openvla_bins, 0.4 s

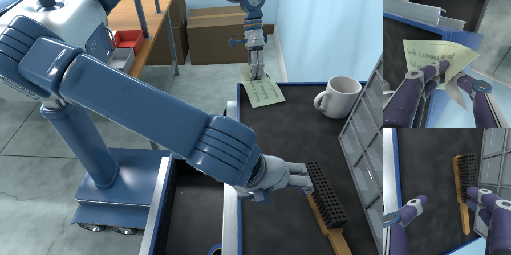R 170 122 480, 57 40 72, 82 -37 -44, 66, tips 0 -42 146, 12 41 147, -12 41 147. L 216 -178 848, 12 94 32, -2 -32 95, 0, tips 0 6 146, 12 -4 147, -12 -2 146. Camera 1510, -10 -67 -74

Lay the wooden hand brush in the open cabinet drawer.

168 119 122 80 138 141 134 128 128 128 128 128 128 128 128 128 128 128 128 128 128 128 0 128 128 128 128 128 128 128 128 128
